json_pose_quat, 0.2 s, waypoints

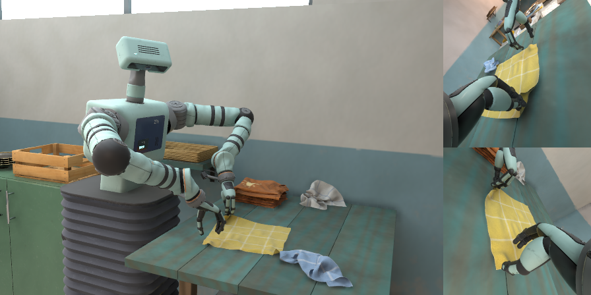R 399 -109 842, 1 1 -100, 69 73 2, 40, tips 13 13 104, 18 65 105, 4 66 105. L 376 99 837, 0 -1 -100, -69 72 0, 0, tips 11 -44 103, 18 -38 103, 3 -42 107. Base. Camera 919 -1264 1324, -38 91 -16, 92 39 3
{"right": {"position": [0.399, -0.109, 0.842], "rotation": [0.003, 0.369, 0.929, 0.009], "gripper": 0.040, "thumb": [0.013, 0.013, 0.104], "index": [0.018, 0.065, 0.105], "middle": [0.004, 0.066, 0.105]}, "left": {"position": [0.376, 0.099, 0.837], "rotation": [0.001, 0.373, -0.928, 0.003], "gripper": 0.000, "thumb": [0.011, -0.044, 0.103], "index": [0.018, -0.038, 0.103], "middle": [0.003, -0.042, 0.107]}, "base": [0.000, 0.000, 0.000]}

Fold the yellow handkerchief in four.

{"right": {"position": [0.399, -0.109, 0.841], "middle": [0.004, 0.065, 0.106]}, "left": {"thumb": [0.018, -0.075, 0.081], "index": [0.015, -0.018, 0.091], "middle": [0.005, -0.026, 0.097]}}
